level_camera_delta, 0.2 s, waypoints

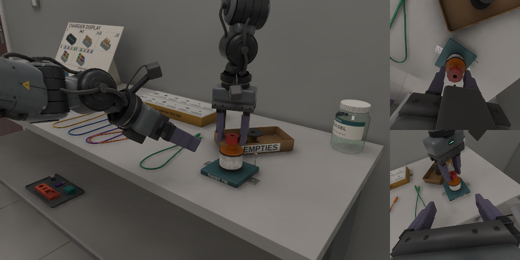R -30 252 605, 69 56 47, 56 0 -83, 94. L 93 291 689, 0 100 0, 96 0 -29, 45. Base. Camera 1337, 1 37 93, 100 -2 0

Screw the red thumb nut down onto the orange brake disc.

R500500500500500500500 L500500500500399499500 B500500500
